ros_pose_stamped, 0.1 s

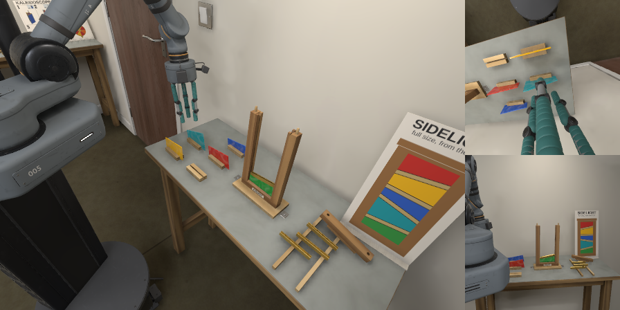R 233 466 125, 16 -7 -98, -99 -5 -15, 40. Base. Camera 627 -220 591, -23 74 -63, 94 34 7
pose: {position: {x: 0.2329, y: 0.4658, z: 0.1253}, orientation: {x: -0.718, y: 0.690, z: -0.082, w: 0.028}}
gripper: {position: 0.0399}
base: {forward: 0.0000, left: 0.0000, turn_left: 0.000}

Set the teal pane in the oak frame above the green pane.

pose: {position: {x: 0.2351, y: 0.4662, z: 0.1223}, orientation: {x: -0.719, y: 0.690, z: -0.081, w: 0.028}}
base: {forward: 0.0000, left: 0.0001, turn_left: 0.000}
